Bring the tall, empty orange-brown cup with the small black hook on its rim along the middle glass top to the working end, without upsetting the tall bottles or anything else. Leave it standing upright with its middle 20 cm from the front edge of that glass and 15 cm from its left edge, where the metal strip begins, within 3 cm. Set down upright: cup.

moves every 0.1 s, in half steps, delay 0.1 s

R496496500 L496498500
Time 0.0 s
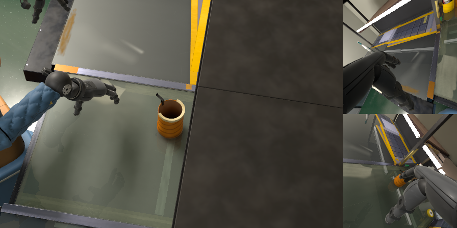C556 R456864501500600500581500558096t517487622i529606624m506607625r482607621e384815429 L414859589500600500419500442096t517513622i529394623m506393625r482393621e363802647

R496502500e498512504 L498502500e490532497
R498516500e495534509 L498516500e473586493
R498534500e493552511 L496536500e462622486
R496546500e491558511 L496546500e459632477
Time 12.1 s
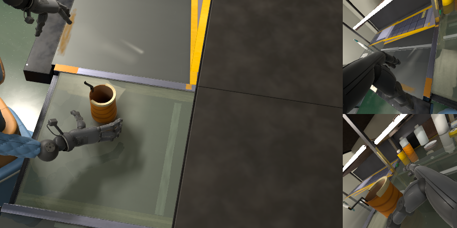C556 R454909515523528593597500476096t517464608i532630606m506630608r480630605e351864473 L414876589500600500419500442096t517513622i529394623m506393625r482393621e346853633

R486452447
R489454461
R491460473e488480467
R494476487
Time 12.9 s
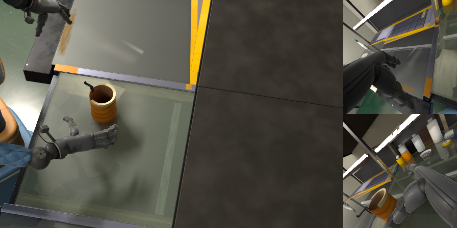C556 R451899506523528593597500476096t517464607i532630606m506631608r480630604e346858464 L414876589500600500419500442096t517513622i529394623m506393625r482393621e346853633

hold
hold
hold
hold
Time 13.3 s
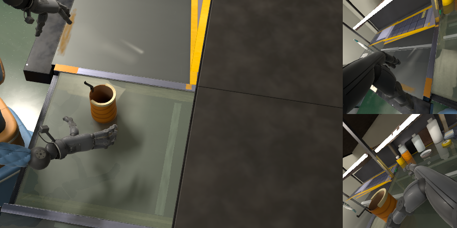C556 R451899506523528593597500476096t517464607i532630606m506631608r480630604e346858464 L414876589500600500419500442096t517513622i529394623m506393625r482393621e346853633

hold
hold
hold
hold
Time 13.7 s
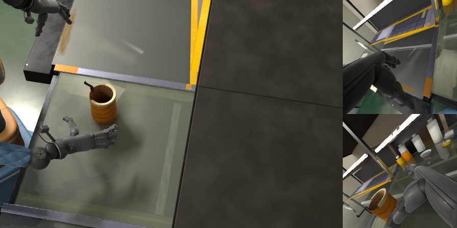C556 R451899506523528593597500476096t517464607i532630606m506631608r480630604e346858464 L414876589500600500419500442096t517513622i529394623m506393625r482393621e346853633

done
